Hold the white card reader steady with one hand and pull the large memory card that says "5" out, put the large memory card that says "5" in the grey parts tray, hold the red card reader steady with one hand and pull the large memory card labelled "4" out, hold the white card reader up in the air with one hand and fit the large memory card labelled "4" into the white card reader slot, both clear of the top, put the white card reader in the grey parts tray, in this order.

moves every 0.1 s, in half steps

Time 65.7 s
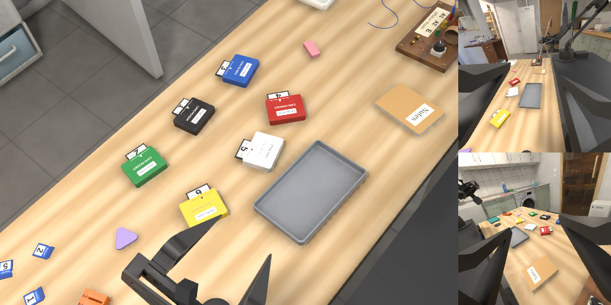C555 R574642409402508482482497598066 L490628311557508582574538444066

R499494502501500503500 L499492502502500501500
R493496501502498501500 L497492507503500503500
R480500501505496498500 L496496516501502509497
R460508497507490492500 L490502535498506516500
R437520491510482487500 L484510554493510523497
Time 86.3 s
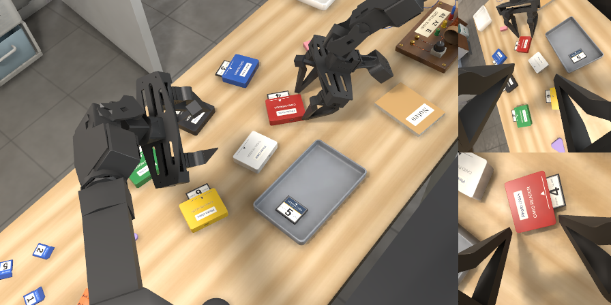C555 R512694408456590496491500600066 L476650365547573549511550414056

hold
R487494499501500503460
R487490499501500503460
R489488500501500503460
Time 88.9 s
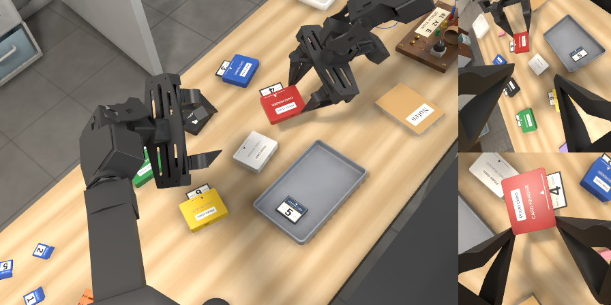C555 R510682402457590504466480592054 L478652366549573549502555416056

R472420469531460513500 L514498503507508503500
R472420469531460513500 L512498503507508503500
R473420470531460513500 L512498503507508503500
R473422470531460515500 L511498505507508503500
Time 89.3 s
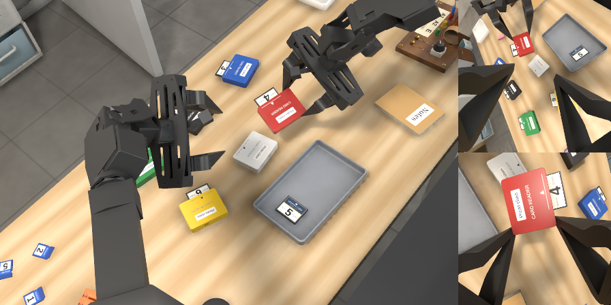C555 R508679399456589508449467580054 L479653366549572548498557418056

R475420470531460515500 L511498505507508503500
R473420470531460515500 L511498505507508503500
R474418468533460514500 L511498505507508503500
R474416468533460514500 L513498505507508503500
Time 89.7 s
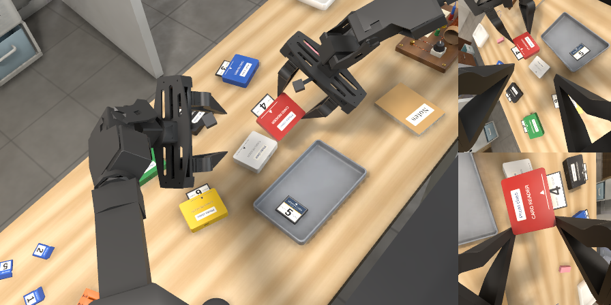C555 R506675394452587514432454557054 L480654366550572548492559419056

R474416468531460515500 L513498505507508503500
R474416468531460515500 L513498505507508503500
R474418468531460515500 L511498505507508503500
R477418467531460515500 L511496505507506503500
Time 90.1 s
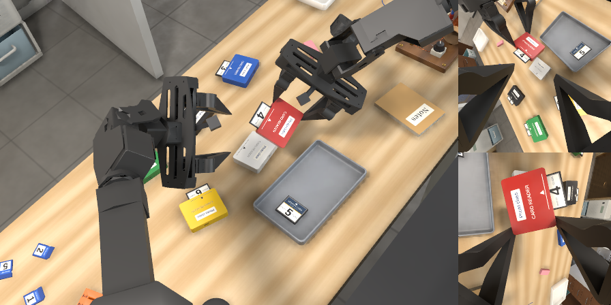C555 R504671389448584518423445532054 L482655367551572548488561421056

R477418467531460515500 L511496505507506503500
R477416467529460514500 L511496505507508503500
R476414469529460514500 L511498505507508503500
R478414469529460514500 L511500505507508503500
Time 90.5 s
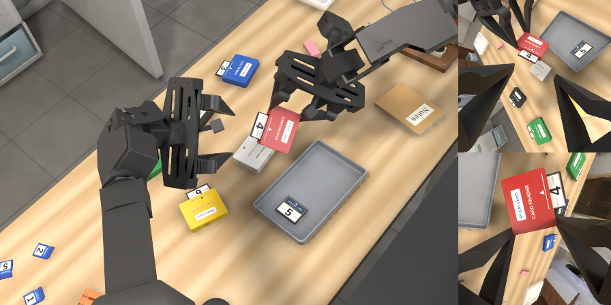C555 R502668385444580519419442505054 L483656367551572547484562424056

R478414469529460514500 L514498503507506503500
R480416470528462516500 L517500505
R479418472524466516500 L519502506506504502500
R480420475517474516500 L520502508
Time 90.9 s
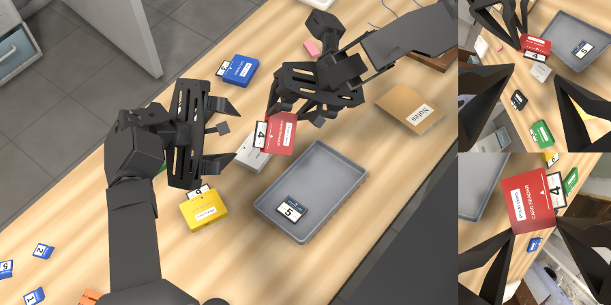C555 R501665382440577520420442482054 L484657367551572548481563425056

R480424479511480515500 L518504509
R483428484507486516500 L514502508503500499500
L510498506
hold
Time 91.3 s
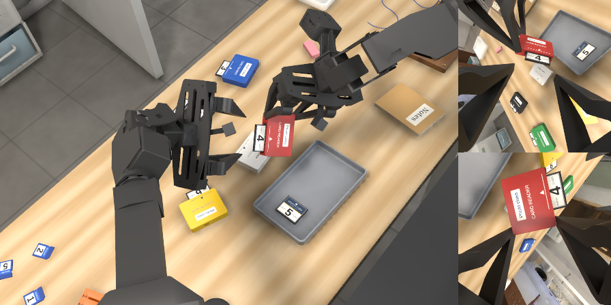C555 R500663380437575519423443472054 L486658368551572547480564425056

R490436494
L505492504
hold
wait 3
L507494505
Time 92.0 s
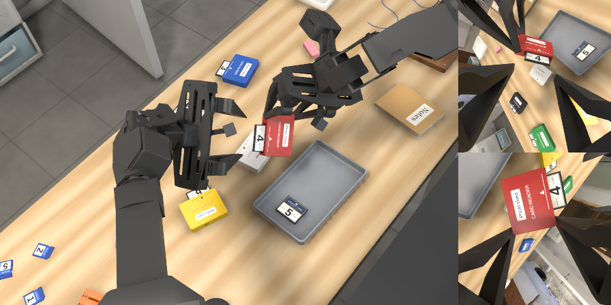C555 R500663380437575519423443471054 L486659368551572547480563425056

L511498505
L517504507505498498500
L520508508
L522512509505498498500
